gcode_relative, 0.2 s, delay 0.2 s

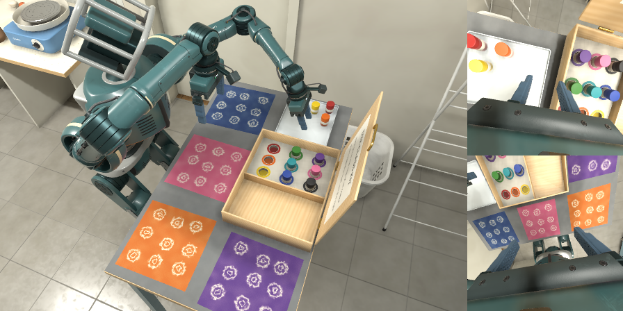R 352 -23 404, 0 0 -100, 0 -100 0, 110. L 572 272 119, 34 0 -94, 0 -100 0, 50. Base. Camera 710 -641 1091, -27 55 -79, 92 38 -5

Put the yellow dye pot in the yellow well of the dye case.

T2 G91 G1 X0.4 Y39.1 Z-0.8
